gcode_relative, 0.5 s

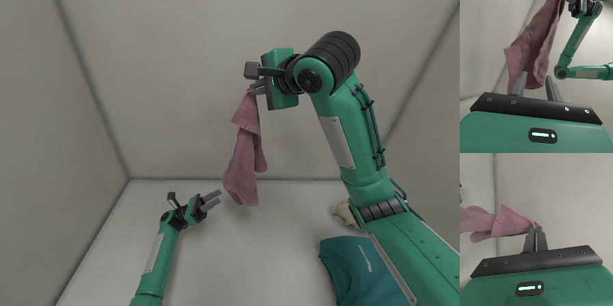R 636 -64 1471, 81 39 -43, 39 18 90, 4. L 624 46 1092, 12 -83 55, -98 1 22, 40. Base. Head 0 35. Camera 145 -1 1628, 81 0 -58, 0 -100 0

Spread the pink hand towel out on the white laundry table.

T1 G91 G1 X0.0 Y-0.3 Z0.0 A0.0 B0.0 C0.0 S0.0
T2 G91 G1 X4.7 Y-36.5 Z28.4
